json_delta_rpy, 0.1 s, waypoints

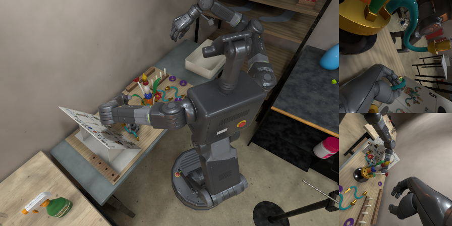R 460 7 1303, 36 17 -92, -23 97 9, 23, tips 15 28 125, 24 65 125, 6 65 125, -10 41 66, -21 39 59. L 234 418 917, -90 41 -14, 23 73 65, 8, tips 16 -35 124, 24 -58 125, 8 -58 125, -10 -40 60, -21 -40 54. Base. Camera -402 386 1876, 56 -19 -80, -38 -92 -4

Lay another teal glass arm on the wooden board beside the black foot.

{"right": {"position": {"x": 0.3, "y": -0.4, "z": -0.1}, "rotation": {"roll": 0.3, "pitch": -0.2, "yaw": 0.3}, "grip": 0.24, "thumb": {"thumb_x": 0.1, "thumb_y": 0.1, "thumb_z": 0.0}, "middle": {"middle_x": 0.0, "middle_y": 0.9, "middle_z": -0.5}, "ring": {"ring_x": 0.0, "ring_y": 0.1, "ring_z": 0.2}, "little": {"little_x": 0.4, "little_y": 0.0, "little_z": 0.0}}, "left": {"position": {"x": 10.0, "y": 11.8, "z": 59.4}, "rotation": {"roll": 0.6, "pitch": -0.2, "yaw": 0.2}, "grip": 0.00, "thumb": {"thumb_x": 2.4, "thumb_y": -27.9, "thumb_z": -11.7}, "index": {"index_x": -2.8, "index_y": 13.2, "index_z": -5.1}, "middle": {"middle_x": -2.2, "middle_y": 15.0, "middle_z": -7.3}, "ring": {"ring_x": -1.0, "ring_y": -1.7, "ring_z": -3.3}, "little": {"little_x": -0.3, "little_y": -1.8, "little_z": -3.8}}, "base": {"forward": 0.2, "left": -0.7, "turn_left": 0.0}}
